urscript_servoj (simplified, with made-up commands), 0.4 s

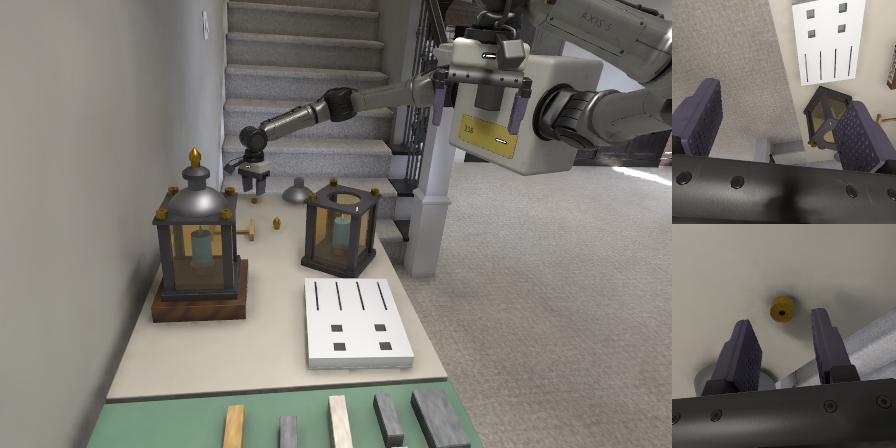R joints 64 53 -81 60 82 -73 -28, 579 -504 51, 0 0 -100, 57 -82 0, 44. L joints 121 58 -97 92 107 -109 86, 498 382 483, 0 0 -100, 77 -64 0, 94. Torso joints 394. Base. Camera 950 861 603, -41 -81 -43, -90 42 7
right: servoj([1.1204, 0.9168, -1.4099, 1.0464, 1.4334, -1.2677, -0.4817])
right: rq_move(137)
left: servoj([2.1042, 1.0193, -1.6843, 1.6101, 1.8732, -1.9006, 1.4972])
left: rq_move(0)
set_torso([0.394])
set_base([0.000, 0.000, 0.0000])

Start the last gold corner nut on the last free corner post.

right: servoj([1.0703, 0.8641, -1.4038, 0.9605, 1.4269, -1.2105, -0.5143])
right: rq_move(164)
set_base([0.000, 0.000, -0.0001])
